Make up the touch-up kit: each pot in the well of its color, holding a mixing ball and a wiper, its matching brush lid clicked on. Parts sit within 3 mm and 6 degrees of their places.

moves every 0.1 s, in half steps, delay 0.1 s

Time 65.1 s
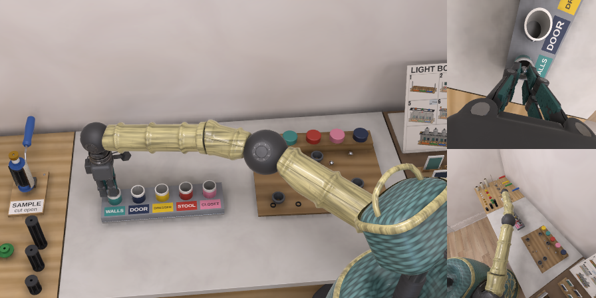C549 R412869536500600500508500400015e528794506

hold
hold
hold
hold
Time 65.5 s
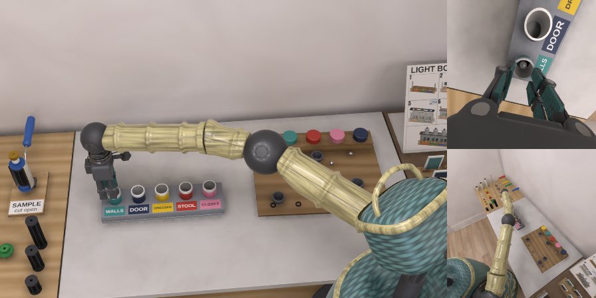C549 R412869536500600500508500400034e528794506

hold
hold
hold
hold
R510490502
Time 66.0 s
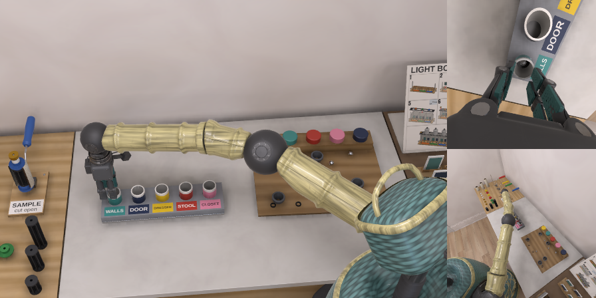C549 R412869536500600500508500400034e528794506

R522484504
R548482515e552454550
R575488522
R594490529
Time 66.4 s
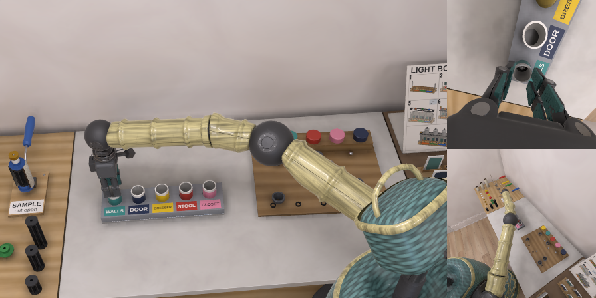C549 R420867538500600501508501400034e538784515

R603492526
R607496527498500500500e598442564
R607498529e597454560
R608500531e594460553
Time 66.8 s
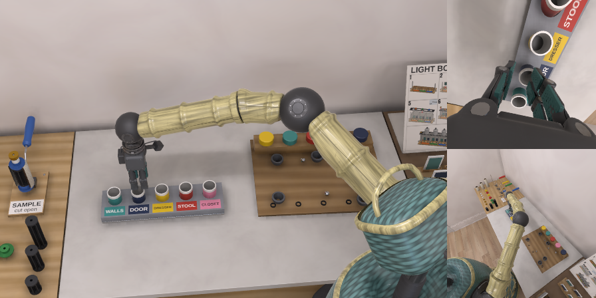C549 R442865544499600501508501400034e559771529

R607498529e594462545
R605498529e591466538
R606500531e591468535
R606500531e592474533
